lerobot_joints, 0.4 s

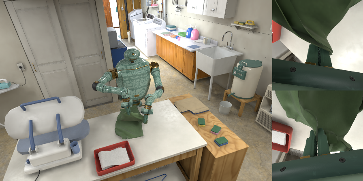R joints 103 37 -97 97 -127 89 -4, 564 -166 173, 32 5 -95, -61 78 -17, 4. L joints 65 -2 -46 63 65 -90 -86, 641 -39 106, 40 -35 -85, -31 82 -49, 3. Torso joints 342. Base. Camera 1822 -317 1162, -85 16 -51, 23 97 -8
{"right_j1.pos": 102.9, "right_j2.pos": 37.3, "right_j3.pos": -96.9, "right_j4.pos": 97.1, "right_j5.pos": -126.7, "right_j6.pos": 89.1, "right_j7.pos": -3.8, "right_grip.pos": 4, "left_j1.pos": 65.3, "left_j2.pos": -1.5, "left_j3.pos": -45.8, "left_j4.pos": 62.8, "left_j5.pos": 64.8, "left_j6.pos": -89.7, "left_j7.pos": -86.0, "left_grip.pos": 2, "t1.pos": 342.3, "forward.pos": 0.0, "left.pos": 0.0, "turn_left.pos": 0.0}

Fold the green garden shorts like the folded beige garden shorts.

{"right_j1.pos": 98.9, "right_j2.pos": 39.1, "right_j3.pos": -95.6, "right_j4.pos": 88.4, "right_j5.pos": -126.3, "right_j6.pos": 87.3, "right_j7.pos": -15.5, "right_grip.pos": 1, "left_j1.pos": 67.3, "left_j2.pos": -5.8, "left_j3.pos": -49.2, "left_j4.pos": 54.4, "left_j5.pos": 58.2, "left_j6.pos": -78.9, "left_j7.pos": -95.8, "left_grip.pos": 1, "t1.pos": 342.6, "forward.pos": 0.0, "left.pos": 0.0, "turn_left.pos": 0.0}
